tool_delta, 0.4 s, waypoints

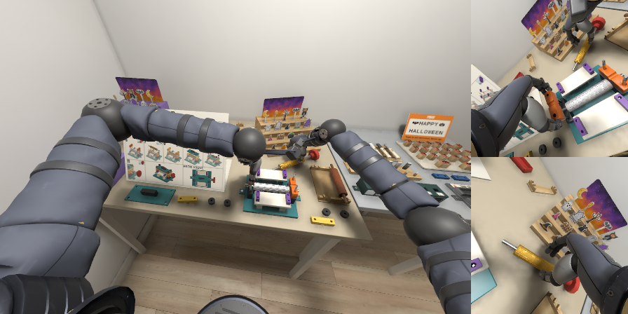R 265 465 520, 7 100 3, -37 0 93, 38, tips 15 20 125, 23 73 125, 6 73 125, -10 40 66, -21 39 60. L 58 399 367, 0 100 0, -14 0 -99, 66, tips 15 -7 124, 23 -88 126, 7 -88 126, -10 -43 56, -22 -42 51. Base. Camera 521, 0 67 74, 100 0 0

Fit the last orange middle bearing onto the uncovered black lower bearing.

R500500500500500500501t500500500i500499500m500500500r500500500l500500500 L499501531500500500486t502475498i499512500m500513499r500500500l501501501 B500500500
